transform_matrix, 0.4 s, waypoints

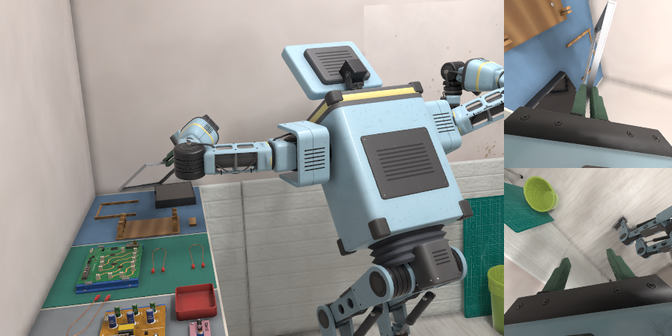R 197 -471 1027, -1 0 -100, -74 68 0, 67. L 532 556 974, 53 59 -61, 56 30 77, 9. Base. Camera -1377 1008 1411, 90 -37 -24, -39 -92 -6
right matrix: -0.677 -0.736 -0.005 0.197 -0.736 0.677 -0.002 -0.471 0.005 0.002 -1.000 1.027; gripper: 0.067
left matrix: -0.636 0.562 0.528 0.532 0.752 0.298 0.588 0.556 0.173 0.771 -0.612 0.974; gripper: 0.009
base: 0.000 0.000 0.000

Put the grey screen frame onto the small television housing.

right matrix: -0.677 -0.736 -0.005 0.197 -0.736 0.677 -0.001 -0.471 0.005 0.003 -1.000 1.027
left matrix: -0.892 0.249 0.378 0.629 0.438 0.267 0.858 0.477 0.113 0.931 -0.347 0.923; gripper: 0.000
